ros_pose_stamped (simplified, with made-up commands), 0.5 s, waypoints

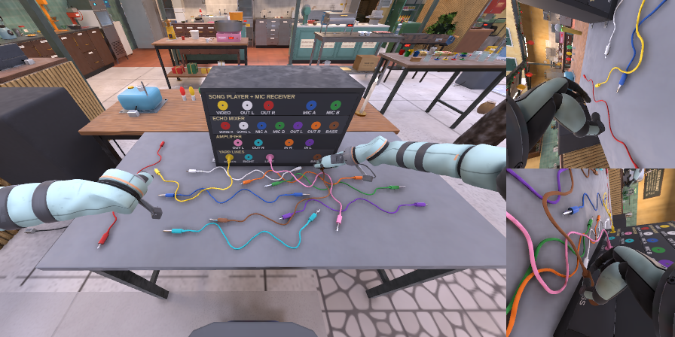R 654 -271 50, 53 5 -85, 0 100 5, 3, tips 14 28 92, 15 49 93, 5 38 52. L 475 334 116, 6 53 -84, -100 3 -5, 14, tips 14 -21 90, 14 -58 91, 5 -36 63. Base. Head 0 35. Camera 173 0 526, 71 0 -71, 0 -100 0
right_pose: {position: {x: 0.6536, y: -0.2706, z: 0.0502}, orientation: {x: 0.006, y: 0.961, z: 0.026, w: 0.274}}
right_gripper: {position: 0.0030}
right_thumb: {thumb_x: 0.0143, thumb_y: 0.0277, thumb_z: 0.0919}
right_index: {index_x: 0.0154, index_y: 0.0489, index_z: 0.0929}
right_middle: {middle_x: 0.0055, middle_y: 0.0376, middle_z: 0.0523}
left_pose: {position: {x: 0.4754, y: 0.3342, z: 0.1164}, orientation: {x: -0.673, y: 0.685, z: 0.175, w: 0.217}}
left_gripper: {position: 0.0137}
left_thumb: {thumb_x: 0.0144, thumb_y: -0.0208, thumb_z: 0.0903}
left_index: {index_x: 0.0141, index_y: -0.0580, index_z: 0.0914}
left_middle: {middle_x: 0.0053, middle_y: -0.0362, middle_z: 0.0626}
base: {forward: 0.0000, left: 0.0000, turn_left: 0.000}
head: {pan: 0.000, tilt: 0.609}

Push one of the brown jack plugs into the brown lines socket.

right_pose: {position: {x: 0.6646, y: -0.2694, z: 0.0523}, orientation: {x: 0.006, y: 0.961, z: 0.026, w: 0.274}}
right_gripper: {position: 0.0000}
right_thumb: {thumb_x: 0.0174, thumb_y: 0.0490, thumb_z: 0.0784}
right_index: {index_x: 0.0196, index_y: 0.0288, index_z: 0.0784}
right_middle: {middle_x: 0.0055, middle_y: 0.0377, middle_z: 0.0532}
left_pose: {position: {x: 0.4754, y: 0.3342, z: 0.1164}, orientation: {x: -0.673, y: 0.686, z: 0.174, w: 0.216}}
left_gripper: {position: 0.0133}
left_thumb: {thumb_x: 0.0144, thumb_y: -0.0215, thumb_z: 0.0899}
left_index: {index_x: 0.0138, index_y: -0.0583, index_z: 0.0916}
left_middle: {middle_x: 0.0054, middle_y: -0.0362, middle_z: 0.0623}
base: {forward: 0.0000, left: -0.0003, turn_left: 0.000}
head: {pan: -0.002, tilt: 0.608}
